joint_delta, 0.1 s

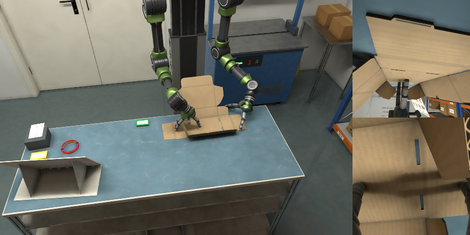R joints -8 0 90 40 -84 97, 460 -95 816, 1 0 -100, -2 -100 0, 126, tips 0 -75 145, 12 75 146, -12 76 146. L joints 25 -12 92 58 -56 157, 432 195 817, 10 -70 -71, 99 14 0, 126, tips 0 102 127, 12 -102 129, -12 -102 129. Torso joints 706. Base. Camera 1649 -311 2055, -72 9 -69, 15 99 -3

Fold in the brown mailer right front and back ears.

R502502482503507490492t500503502i500496501m500496502 L479495499499521507500t500501499i500500500m500500500 T499
